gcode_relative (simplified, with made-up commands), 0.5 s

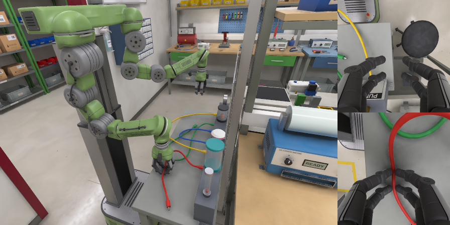R 381 -196 19, -1 0 -100, 99 12 -1, 4, tips 19 -10 147, 18 10 146, -18 10 147, -18 -10 147. L 417 422 150, 0 0 -100, 6 100 0, 31, tips 19 24 147, 18 -23 147, -18 -23 147, -18 24 147. Base. Camera 636 -713 681, -33 79 -52, 93 35 -5

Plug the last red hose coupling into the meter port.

T1 G91 G1 X0.2 Y1.7 Z-1.2 A0.5 B-0.7 C2.7 S19.1
T1 M100 (thumb) 0.0 -10.6 0.6
T1 M100 (index) 0.0 10.7 1.2
T1 M100 (middle) 0.0 11.1 0.6
T1 M100 (ring) 0.0 -10.1 0.3
T2 G91 G1 X0.0 Y0.0 Z0.0 A0.0 B0.0 C0.0 S30.7
